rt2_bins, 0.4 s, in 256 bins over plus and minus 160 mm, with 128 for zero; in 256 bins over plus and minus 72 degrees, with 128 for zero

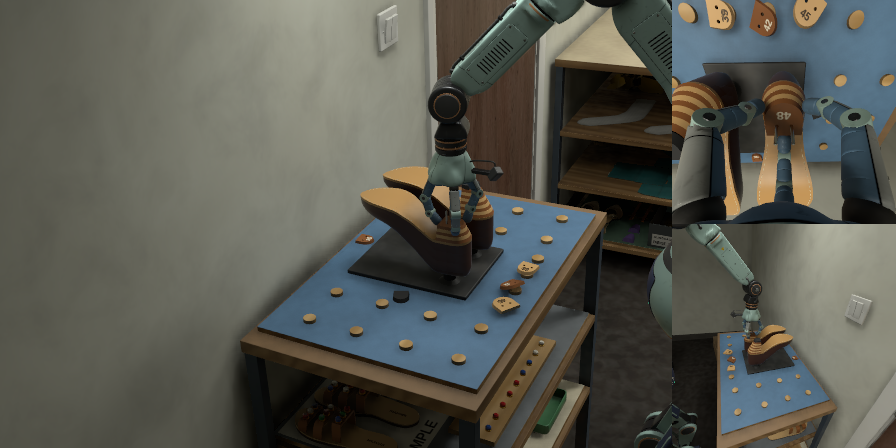R 455 138 160, -2 1 -100, 51 86 0, 50, tips 0 -33 146, 29 16 146, -28 17 146. Base. Camera -188 1582 1001, 47 -75 -47, -86 -50 -7

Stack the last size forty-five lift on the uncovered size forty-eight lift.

0 126 129 158 128 128 137 150 128 125 128 131 131 128 125 129 128 128 128 128
